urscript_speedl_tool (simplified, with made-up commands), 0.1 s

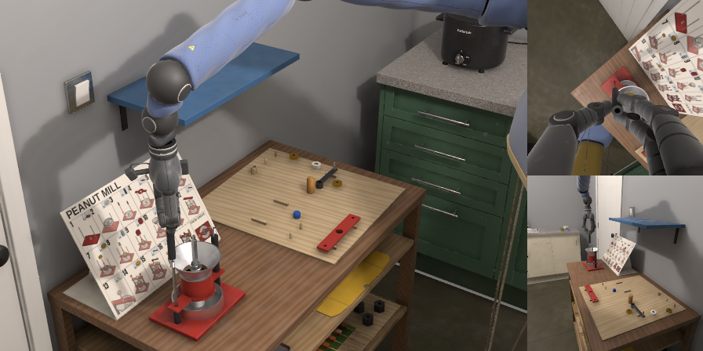R -221 1018 1530, 1 100 3, -21 -2 98, 3, tips 0 -15 176, 15 13 178, -15 8 177. Base. Camera 2129, -1 51 86, 100 1 0

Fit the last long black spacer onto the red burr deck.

speedl(in_tool([0.003, -0.004, 0.022, 0.00, 0.00, 0.00]), a=5)
rq_move(255)
set_thumb([0.000, 0.000, 0.000])
set_index([0.000, 0.000, 0.000])
set_middle([0.000, 0.000, 0.000])
set_base([0.000, 0.000, 0.00])
